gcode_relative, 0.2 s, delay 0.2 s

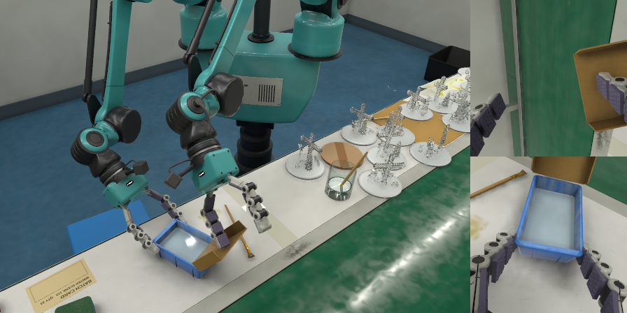R 683 -126 35, 33 72 -62, 91 -41 0, 77. L 769 55 155, 61 52 -60, -26 -59 -77, 116. Camera 1197 103 679, -78 -12 -62, -16 99 1

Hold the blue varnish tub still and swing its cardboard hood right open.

T1 G91 G1 X-0.1 Y-0.4 Z0.1 A0.0 B0.0 C0.0 S116.0
T2 G91 G1 X-8.1 Y-6.7 Z10.2
